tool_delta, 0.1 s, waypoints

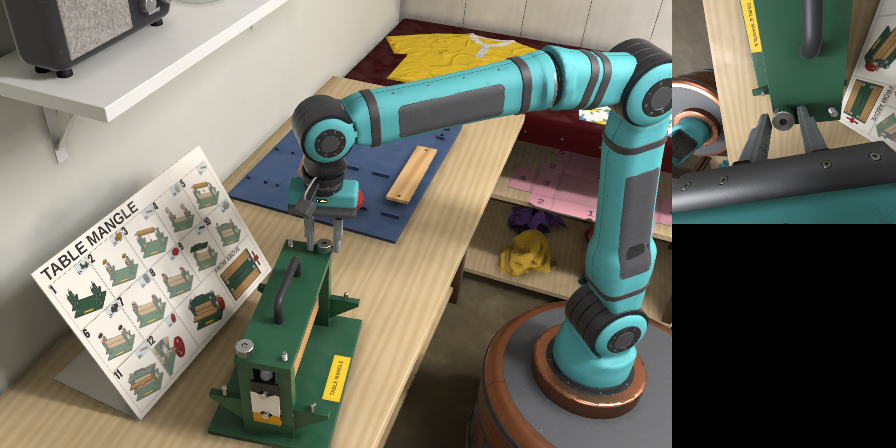R -13 727 890, 1 100 0, -100 1 10, 34. Base. Camera 934, 1 61 79, 100 -1 0

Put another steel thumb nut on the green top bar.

R500500500500500433501 B500499500
